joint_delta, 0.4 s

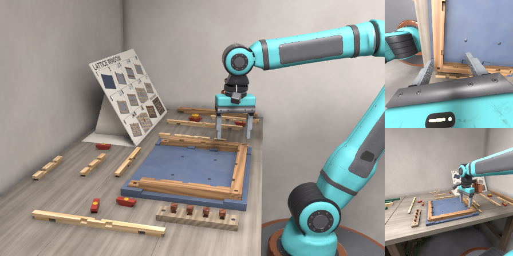R joints -4 -31 132 1 80 82, 336 22 887, -2 1 -100, 98 20 -1, 78. Camera 398 1089 1264, 5 -95 -32, -100 -7 4

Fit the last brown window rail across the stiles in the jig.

R695539479481489132500
